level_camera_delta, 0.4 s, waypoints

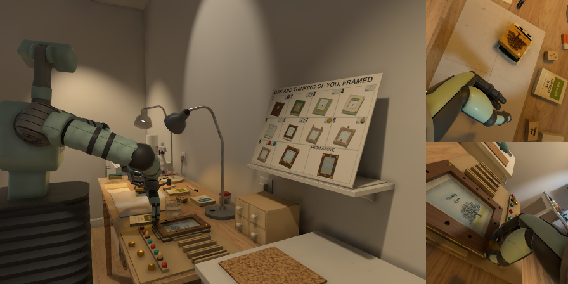R -230 397 1033, 0 100 0, 25 0 -97, 15, tips 13 23 104, 18 51 105, 3 51 105. L -357 333 1387, 88 42 23, 47 -85 -24, 13, tips 10 -16 105, 17 -43 105, 3 -42 105. Base. Camera 445, 0 9 100, 100 1 0

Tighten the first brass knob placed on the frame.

R499500499500578500485t501513497i499493497m500496498 L500500500500500500499t500500500i500501500m500501500 B500500500
